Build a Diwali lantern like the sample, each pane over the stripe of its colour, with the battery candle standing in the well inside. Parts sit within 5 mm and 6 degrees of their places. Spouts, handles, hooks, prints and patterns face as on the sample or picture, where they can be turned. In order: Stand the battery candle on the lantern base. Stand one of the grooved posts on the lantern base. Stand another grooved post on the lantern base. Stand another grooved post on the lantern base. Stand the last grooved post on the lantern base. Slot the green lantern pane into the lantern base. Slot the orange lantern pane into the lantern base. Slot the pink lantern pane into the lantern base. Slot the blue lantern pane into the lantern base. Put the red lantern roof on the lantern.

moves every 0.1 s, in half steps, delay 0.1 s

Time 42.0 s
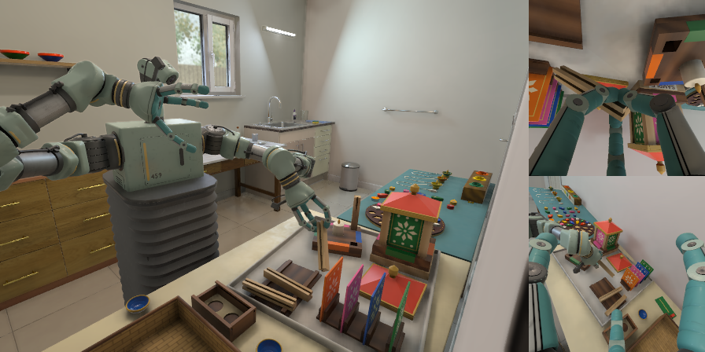C517 R465511414595528512506523403142t500418647i571541647m429541647e370531362 L547594438554582480500523597011t500507645i506499645m477485646e540566512

L538476519532538478500e505486511
L539476521531538476500e505488517
L541476520529536477500
L539476521529536477500
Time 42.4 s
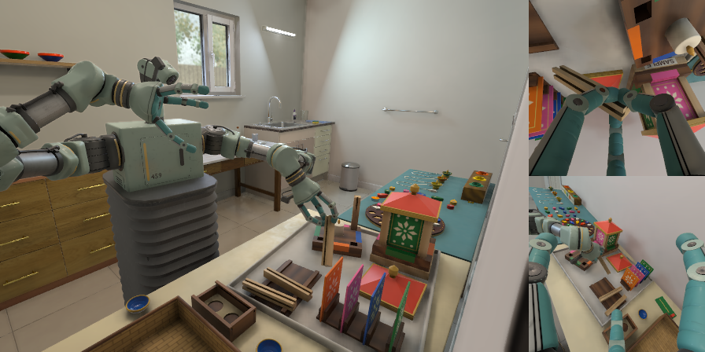C517 R465511414595528512506523403142t500418647i571541647m429541647e370531362 L553591441560578483522505597011t500507645i506500645m477485646e541564515

L539476521530536479500
L539476521532536478500
L538474519532536478500
L538474519531538476500
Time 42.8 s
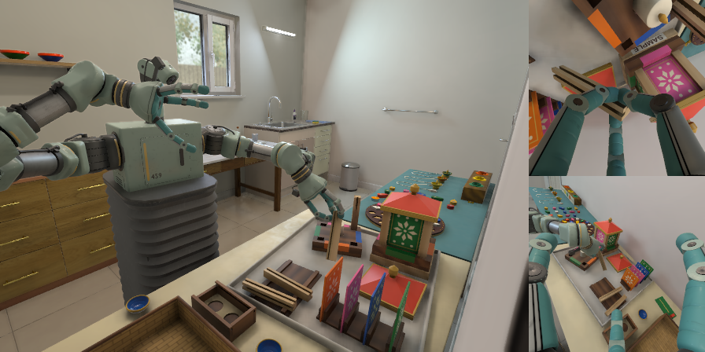C517 R465511414595528512506523403142t500418647i571541647m429541647e370531362 L560588444565574483540485590011t500507645i506500645m478485646e541564518

L539476521531538476500
L539476521531538476500
L539476521531536476500
L541476520531536476500
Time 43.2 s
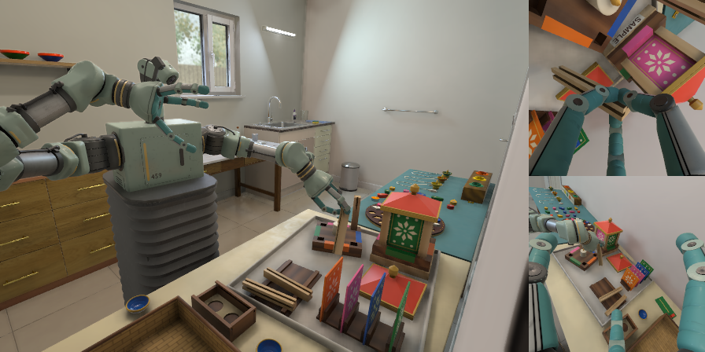C517 R465511414595528512506523403142t500418647i571541647m429541647e370531362 L567584447571568481554465576011t500507645i506500645m478485646e541565523

L539476521531538476500
L539476521532538478500e498504531
L538474519532538478500e497508534
L538476519530536479500
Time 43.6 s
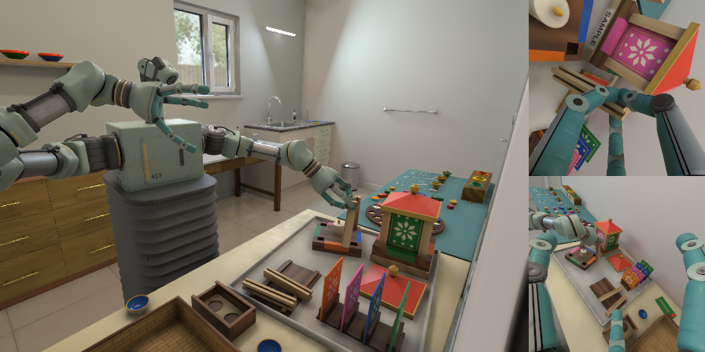C517 R465511414595528512506523403142t500418647i571541647m429541647e370531362 L573581450574563478563446556011t500507645i506500645m478485646e541565529

L533486517526530480500
L525500513519524483500
L515510509513516490500
hold
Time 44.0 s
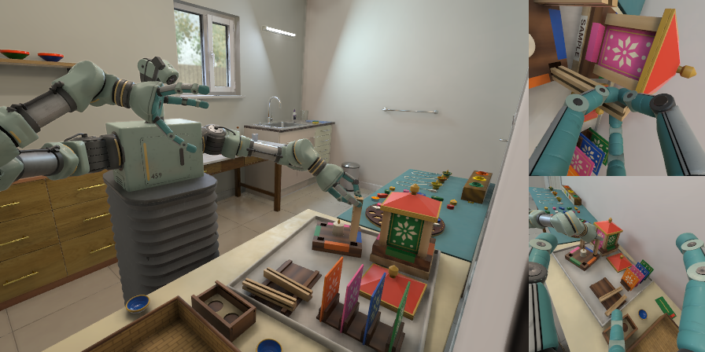C517 R465511414595528512506523403142t500418647i571541647m429541647e370531362 L578580452577559474564434539011t500507645i506499645m478485646e540566534

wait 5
L496496502
hold
hold
L494500500497498499500
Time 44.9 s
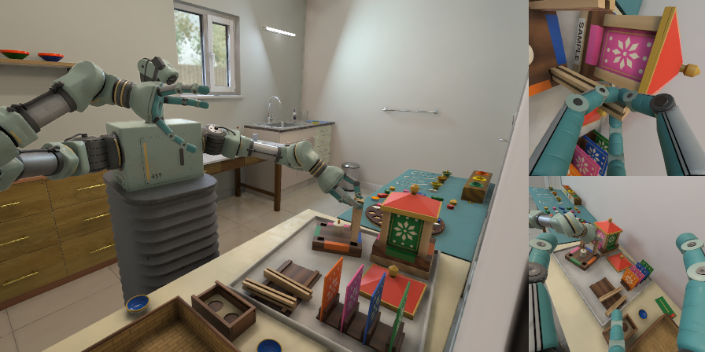C517 R465511414595528512506523403142t500418647i571541647m429541647e370531362 L579581452576559474564433538011t500507645i506499645m478485646e540566535

L492502501494496496500
L490504502492494497500
L493504503490494498500
L494502502
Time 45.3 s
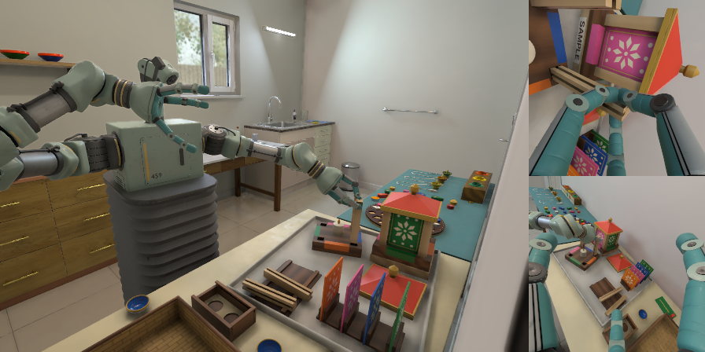C517 R465511414595528512506523403142t500418647i571541647m429541647e370531362 L578582452578557474562434541011t500507645i506500645m478485646e540567535

L496502502
L496502502
L496504502
L496506502
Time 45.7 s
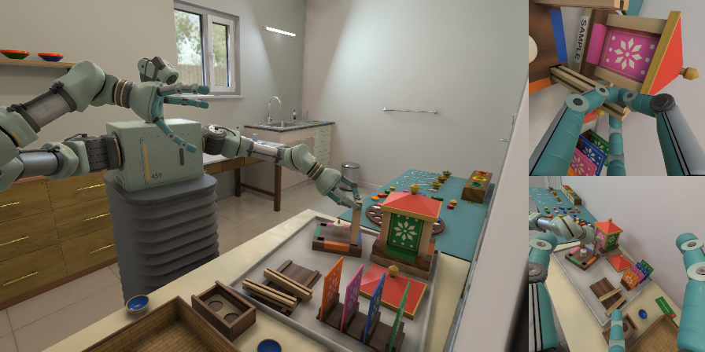C517 R465511414595528512506523403142t500418647i571541647m429541647e370531362 L578582452578556473562435543011t500507645i506500645m478485646e540568535

L498510501
L498516501499500498500
L498520501
L496520502
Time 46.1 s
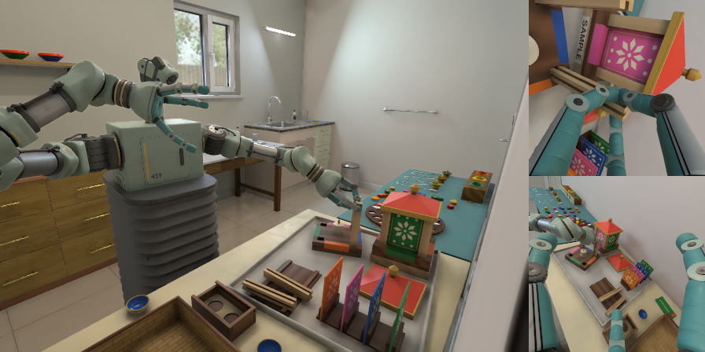C517 R465511414595528512506523403142t500418647i571541647m429541647e370531362 L578584452579555473561434544011t500508645i506500645m477486646e539568536

Lm535520477
Lm535519477
L497516499i471513474
hold
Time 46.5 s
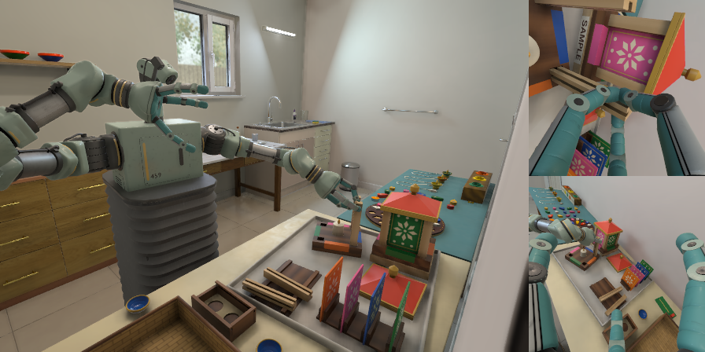C517 R464511414595528512506523403142t500418647i571541647m429541647e370531362 L578584452579554473560434544011t500508645i506501645m476488646e539569536

hold
L498504501
L498494501
L498486501
L498482501
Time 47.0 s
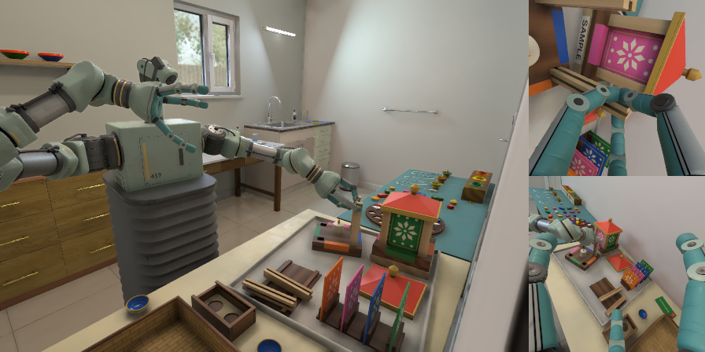C517 R465511414595528512506523403142t500418647i571541647m429541647e370531362 L578584452579555473561434544011t500508645i506501645m476487646e539568536

L498482501
L496484502
hold
hold
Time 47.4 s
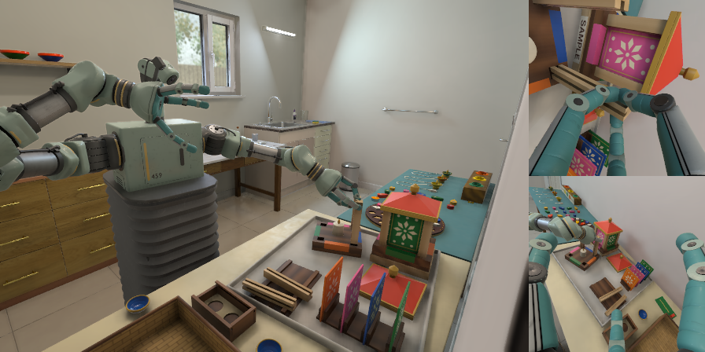C517 R465511414595528512506523403142t500418647i571541647m429541647e370531362 L578582452579556473562434543011t500508645i506500645m477486646e540568535

hold
hold
L498498501498498501500
L497498499496496500500
L497500499
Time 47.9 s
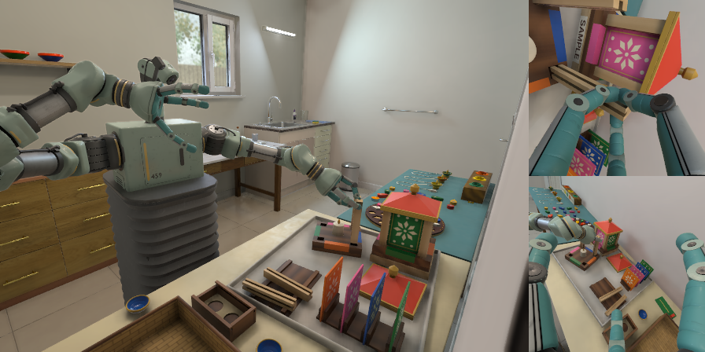C517 R465511414595528512506523403142t500418647i571541647m429541647e370531362 L578582452579556473561435544011t500508645i506500645m477486646e540568535

L496502502
L496504502
L496504502
L498506501
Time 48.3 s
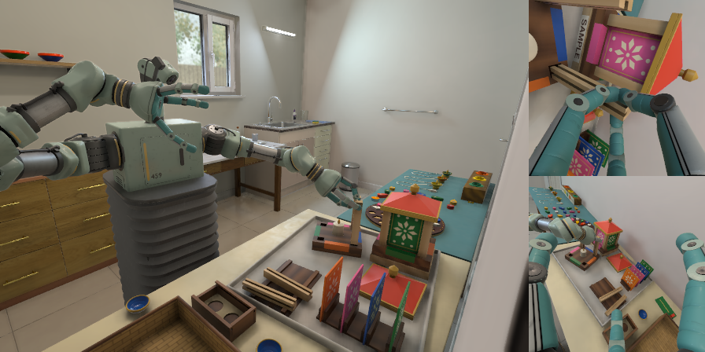C517 R465511414595528512506523403142t500418647i571541647m429541647e370531362 L578583452579555474561435546011t500508645i506500645m477486646e540568535

L498508501
L498516501
L496520502
L496518502
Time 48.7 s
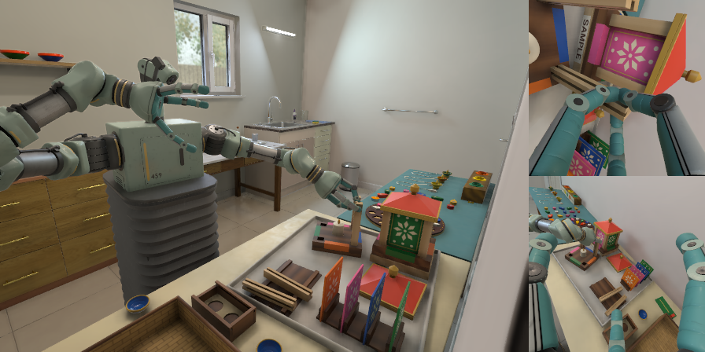C517 R465511414595528512506523403142t500418647i571541647m429541647e370531362 L578585452579555473560435546011t500508645i506501645m477487646e539569536

hold
L498512501
hold
hold
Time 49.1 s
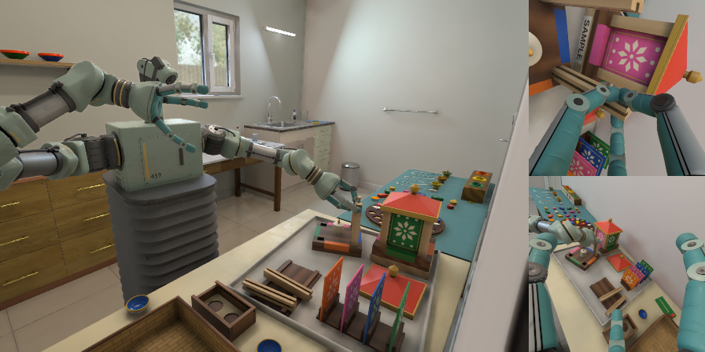C517 R464511414595528512506523403142t500418647i571541647m429541647e370531362 L578585452580554473560435546011t500508645i506501645m477487646e539570536

hold
L497520499501502502500
L499530498
L498538496503504503500
L498542496503504503500
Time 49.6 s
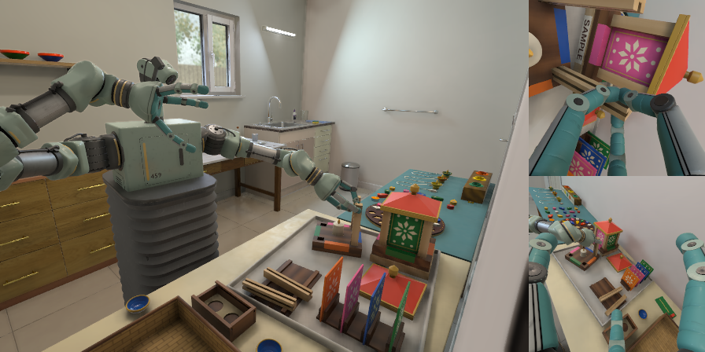C517 R464511414595528512506523403142t500418647i571541647m429541647e370531362 L578586452580554473560435546011t500508645i506501644m476488646e539570536

L498540496m536517478
Lm536517478
hold
hold
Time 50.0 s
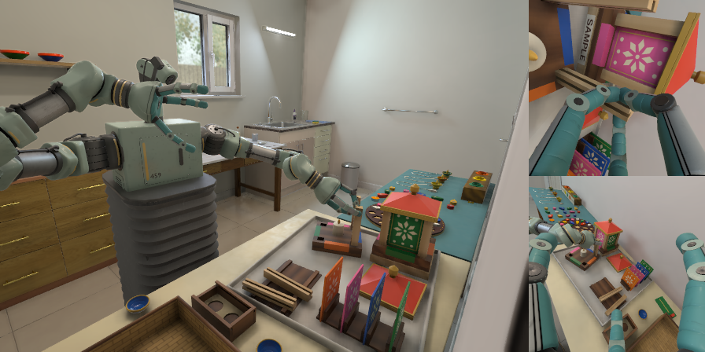C517 R464511414595528512506523403142t500418647i571541647m429541647e370531362 L578589452580553472560434545012t500509645i506501644m475490646e538571537

hold
hold
L497526499
L495530498
L495532498
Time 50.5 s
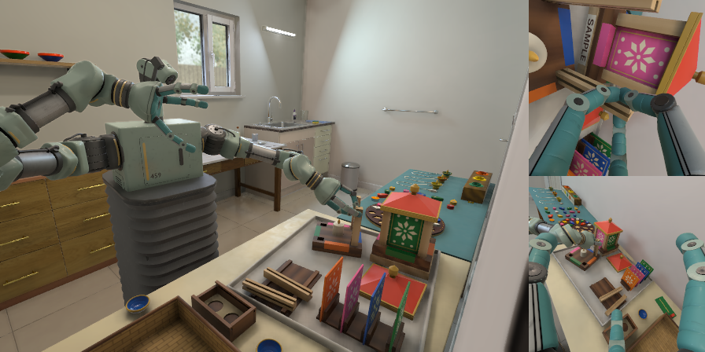C517 R464511414595528512506523403142t500418647i571541647m429541647e370531362 L578590452580554472560434545012t500509645i506501644m475490646e538572537

hold
hold
Lm536516478
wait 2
Lt500510501i503493500m498498499
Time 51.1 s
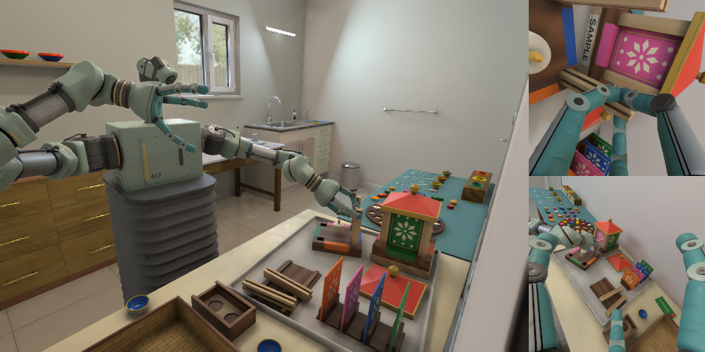C517 R464511414595528512506523403142t500418647i571541647m429541647e370531362 L578591452580553472560434545012t500509645i506502644m475491646e538572537

Li506492501m491495499
Lt500509501i506491502m492494499
Li505487502m490494499
Li505486501m496497500
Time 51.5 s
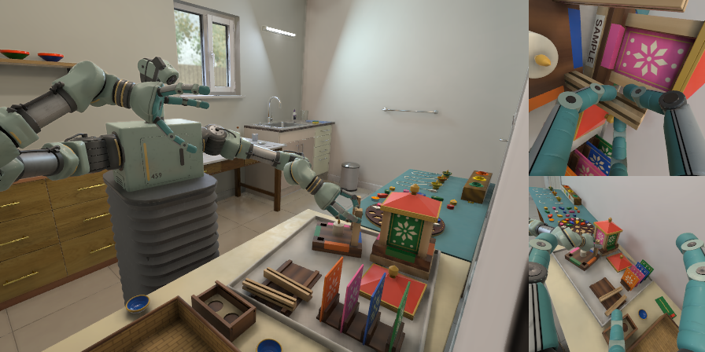C517 R465511414595528512506523403142t500418647i571541647m429541647e370531362 L578594451579555472561435544030t500519646i512495645m467486645e538573537

Li504485500m501501501
Li507487501
Li508493502m504502501
Li506501503
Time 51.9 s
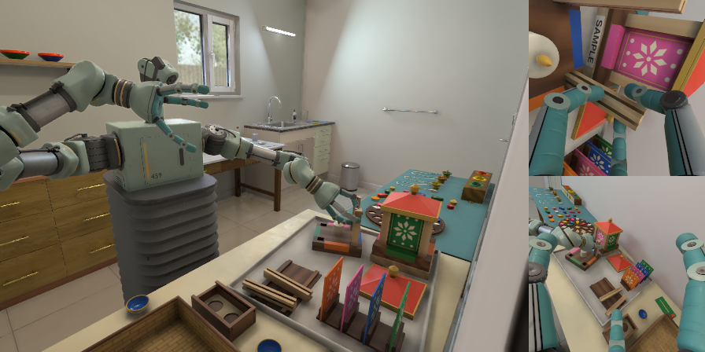C517 R465511414595528512506523403142t500418647i571541647m429541647e370531362 L578594452579555472561435544039t500519647i520481647m467486646e538573537

Li502511502
Li497512500
Li494507498m501498500
hold
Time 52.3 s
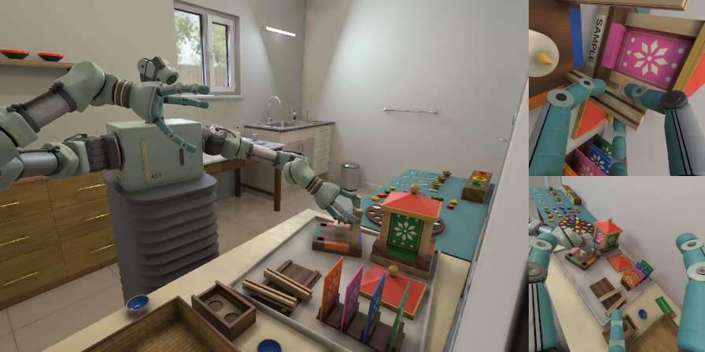C517 R465511414595528512506523403142t500418647i571541647m429541647e370531362 L578594451579555472562435544034t500519647i520491648m469486646e538573537

Li496499499m501497500
L493486503m501498500
L483466505
L467444503501502502500
L445428497503506503500
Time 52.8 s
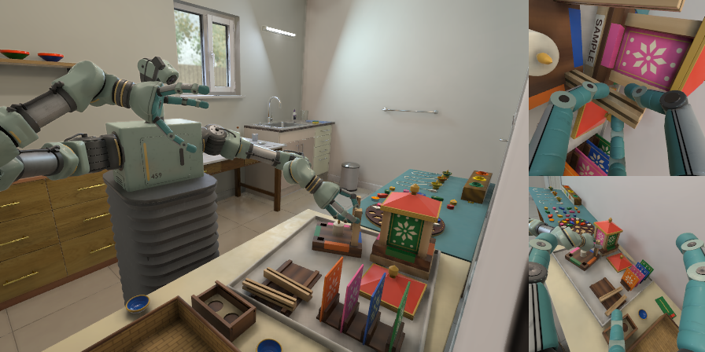C517 R465511414595528512506523403142t500418647i571541647m429541647e370531362 L577591452579555472562435544032t500519647i516490647m470483646e538571537

L420434479508514508500
L396452459512524512500
L380472442513530516500
L372484432516534517500
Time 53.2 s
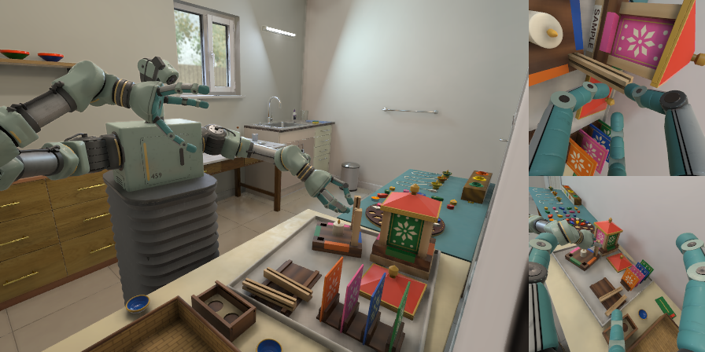C517 R465511414595528512506523403142t500418647i571541647m429541647e370531362 L564582448574560468568436537032t500519647i516490647m470483646e540568529

L369488429517536519500
L369490429517536519500
L369492429517536519500
L369494429516534517500
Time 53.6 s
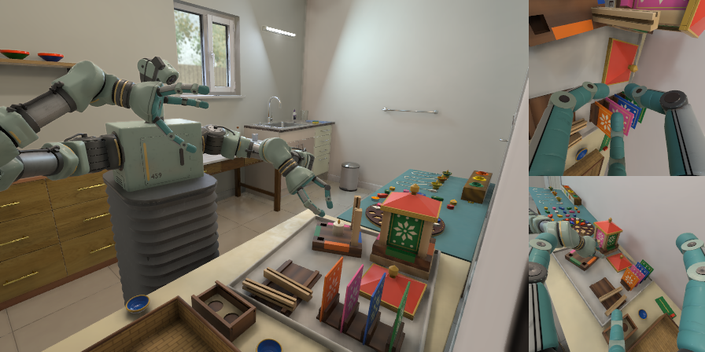C517 R465511414595528512506523403142t500418647i571541647m429541647e370531362 L544581437560570461579441517032t500519647i516490647m470483646e541563514

L370500428515534515500e485476391
L370510428512532512500e475488389
L380532431509526505500e469514396
L394560438501516493500
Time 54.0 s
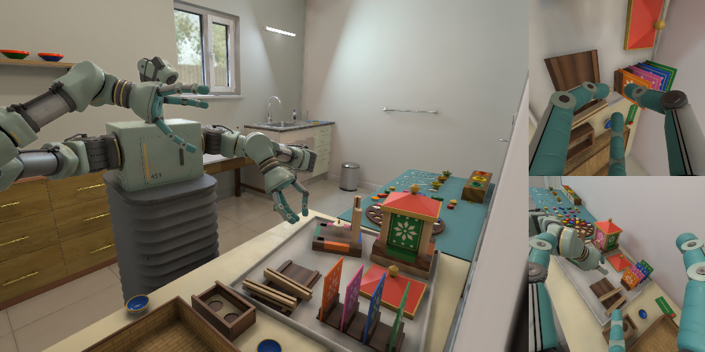C517 R465511414595528512506523403142t500418647i571541647m429541647e370531362 L523582425547577457585447498032t500519647i516490647m470483646e538560497

L416588450496506484500e459556422
L442612466492502482500e458584452
L466610482491498484500
L482596492
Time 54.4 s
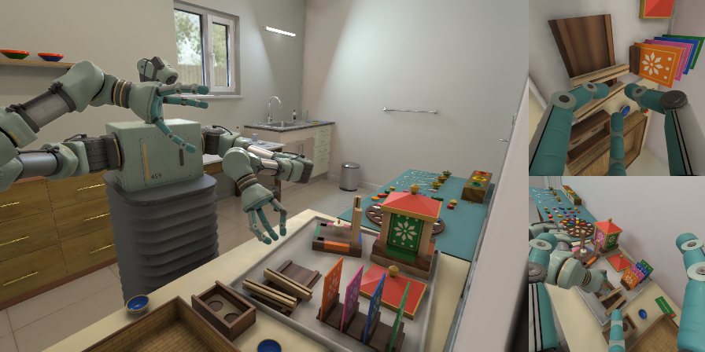C517 R464511414595528512506523403142t500418647i571541647m429541647e370531362 L510596416551573454581441495032t500519647i516490647m470483646e532570487

L494564500
L496534502
hold
hold
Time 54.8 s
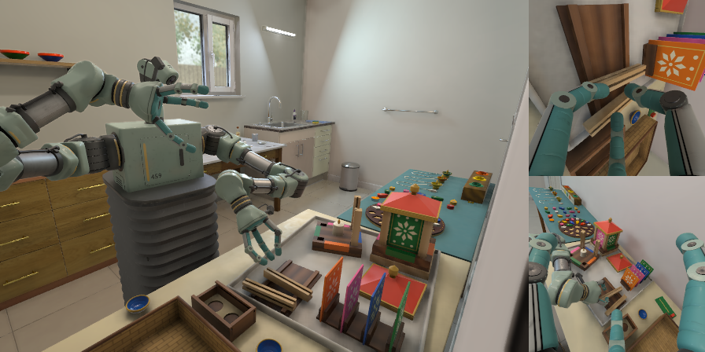C517 R465511414595528512506523403142t500418647i571541647m429541647e370531362 L509607416553571453579439496032t500519647i516490647m470483646e530577489

hold
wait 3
L502496504
hold
hold
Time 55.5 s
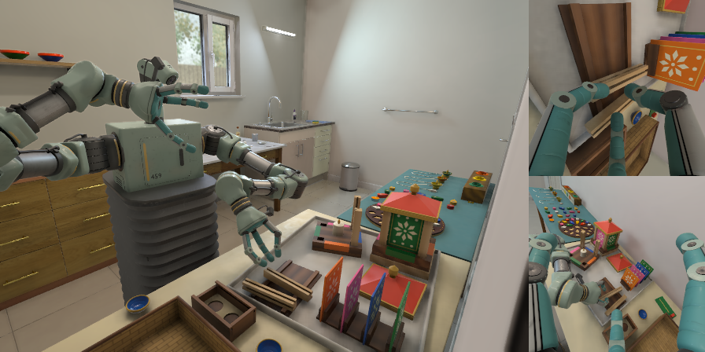C517 R465511414595528512506523403142t500418647i571541647m429541647e370531362 L509607416553571453579439496032t500519647i516490647m470483646e530577489

hold
hold
L499514503
L499530503
L497544503498502501500
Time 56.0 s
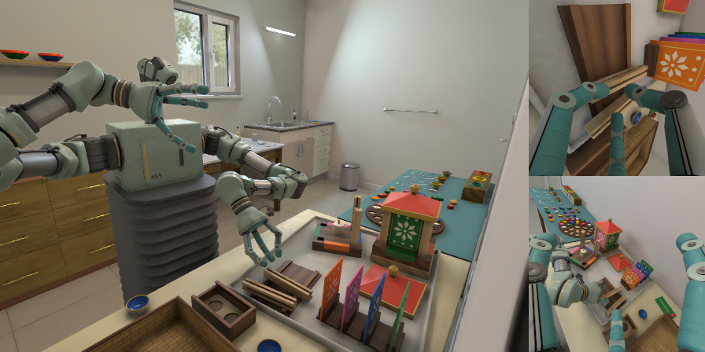C517 R465511414595528512506523403142t500418647i571541647m429541647e370531362 L510609416553571453579439496032t500519647i516490647m470483646e530579489

L497548503
L499544503
L499538503500500500500
L499526503
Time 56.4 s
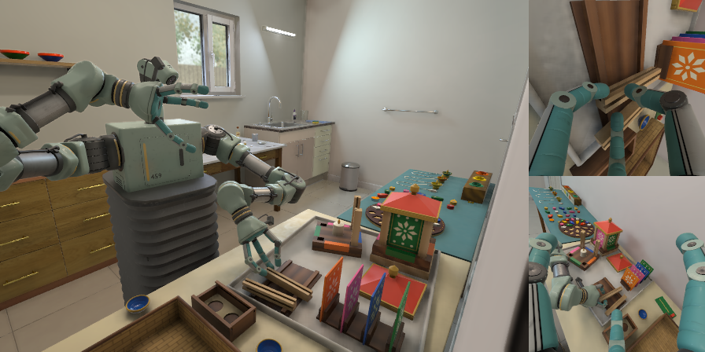C517 R465511414595528512506523403142t500418647i571541647m429541647e370531362 L509616416552571452579439496032t500519647i516490647m470483646e528584492

hold
hold
Li502498500
Li503497501
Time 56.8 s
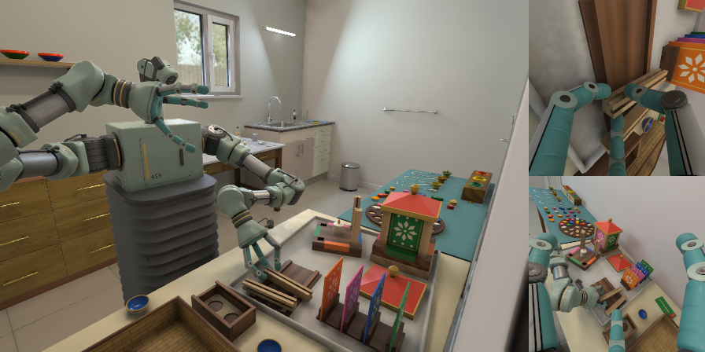C517 R464511414595528512506523403142t500418647i571541647m429541647e370531362 L509618416553571452579439496031t500519647i515492646m470483646e528585493

Li504495502
Lt500495500i501500500m504502500
hold
Lt500495500
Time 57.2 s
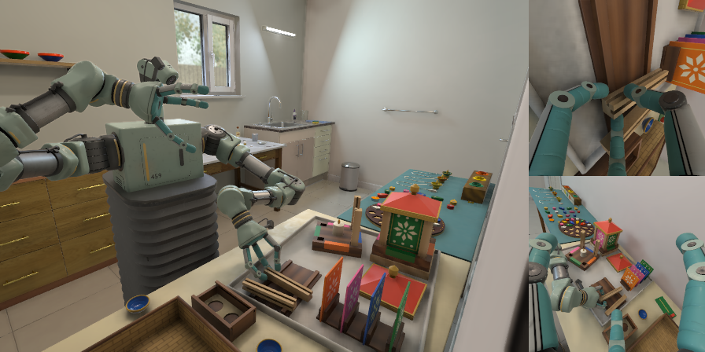C517 R465511414595528512506523403142t500418647i571541647m429541647e370531362 L509618416552571453579439496029t500516647i517490646m473484646e528585493

Lt500495500m504502500
Lt500495500i500499500m504502500
Lt500495500m501500500
Lt500494499m499499500
Lt500494499
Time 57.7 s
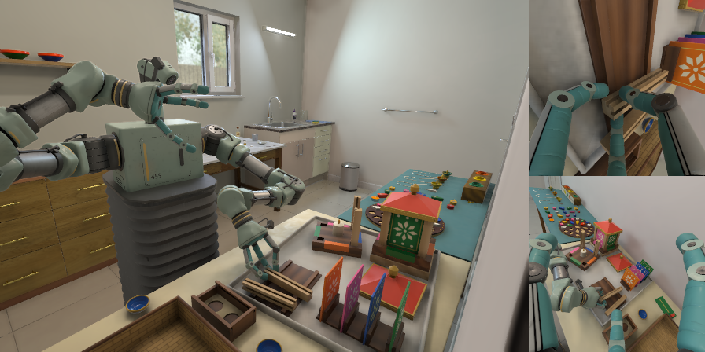C517 R465511414595528512506523403142t500418647i571541647m429541647e370531362 L509618416552571452579439496025t500511647i517490646m474485647e528585493

Lm501501500
Lt500490494i488507494m515509494
Lt500482488i476514485m527516487
Lt500476482i470518477m535521478
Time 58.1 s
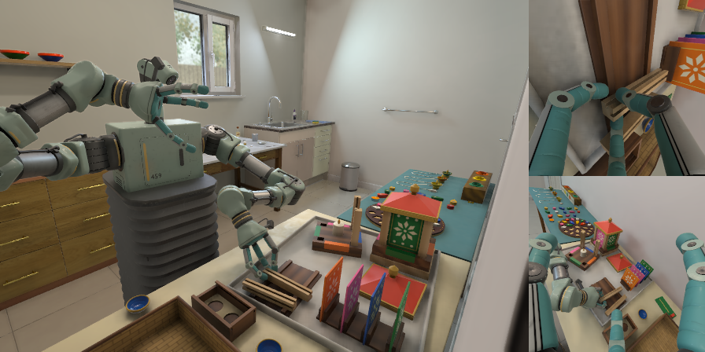C517 R465511414595528512506523403142t500418647i571541647m429541647e370531362 L509618416552571452579439496017t500506646i512493644m474484646e528585493

Li478513483m534521479
hold
L499494503
L499474503
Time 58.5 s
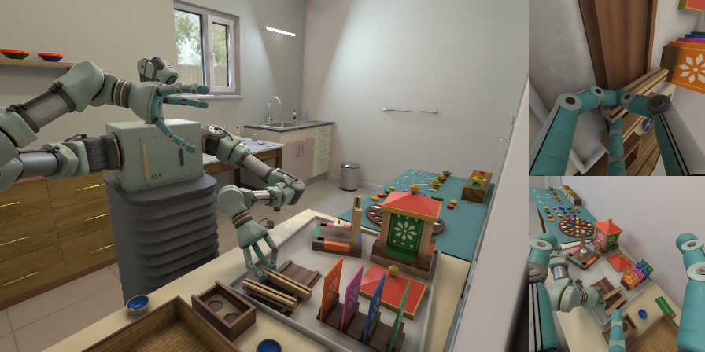C517 R465511414595528512506523403142t500418647i571541647m429541647e370531362 L509618416552571452579439496011t500504644i506496641m475484646e528585493

L499448503
L506414508505504502500
L514392518512508504500
L530400535523514508500
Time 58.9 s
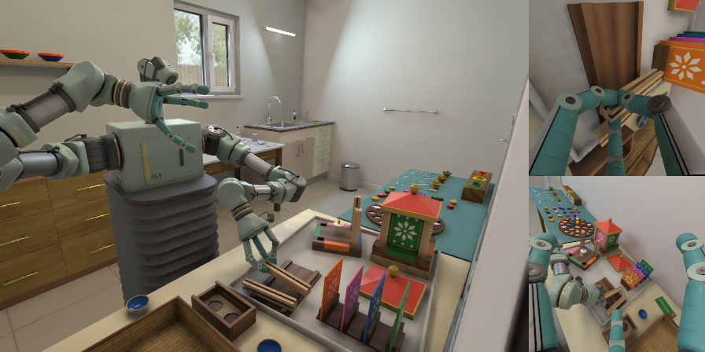C517 R465511414595528512506523403142t500418647i571541647m429541647e370531362 L510608417551572453580440494011t500504644i506497641m477483646e531578491

L540420548532518510500e543416536
L548446558540522514500
L551458561542524513500
L551464561543524515500m531524479
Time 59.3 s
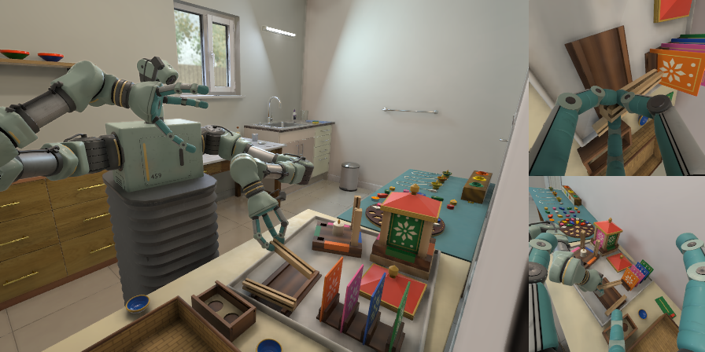C517 R465511414595528512506523403142t500418647i571541647m429541647e370531362 L517598425542583463581448474011t500504644i506497641m477483646e537565497

L551466561543524515500
L551468561543524515500
L551468561541524515500
L551468561542524513500
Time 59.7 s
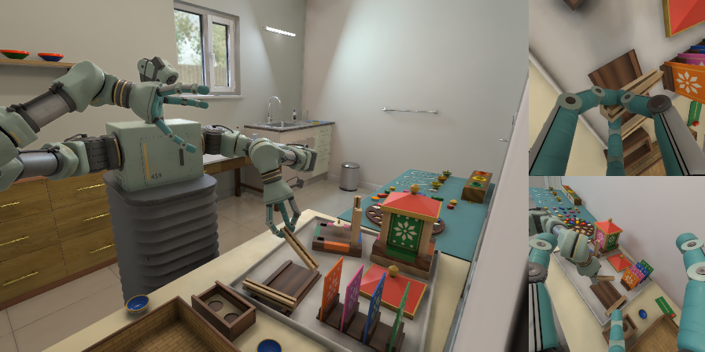C517 R465511414595528512506523403142t500418647i571541647m429541647e370531362 L525594435531593479580463452011t500504644i506497641m477483646e541556505

L551468561542524513500
L551468559542524513500
L551468559543524515500
Re502504499 L551468559543524515500e504440514
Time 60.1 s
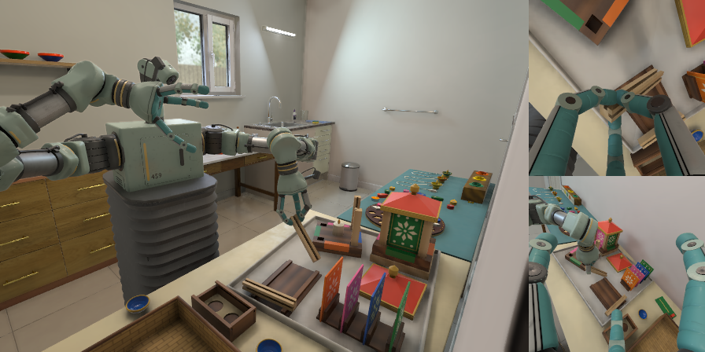C517 R465511414595528512506523403142t500418647i571541647m429541647e370531362 L533589444522598498574482436011t500504644i506497641m477483646e542548510

L551470559543524515500e501428513
L551470559542524513500e498424505
L551470559542524513500e494420502
L551468559542524513500e491424495
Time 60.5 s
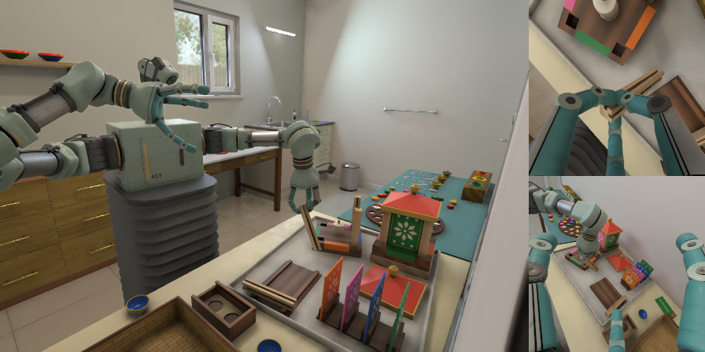C517 R465511414595528512506523403142t500418647i571541647m429541647e370531362 L541585454516597519565504424011t500504644i506497641m477483646e542536512

L551468559543524515500m531525479e488424492
L551470559543524515500e486430486
L551470559542524513500e483434481
L549470560542524513500e482438477
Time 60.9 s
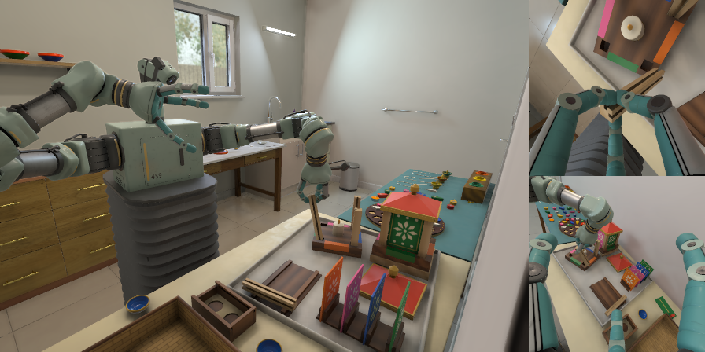C517 R465511414595528512506523403142t500418647i571541647m429541647e370531362 L549581464512591539554527420011t500504644i506497640m476484646e541524512

L549470560542524513500e480442474
L549470560542524513500e481450469
L549474560542524513500e480456467
L545486555540524514500e484472468
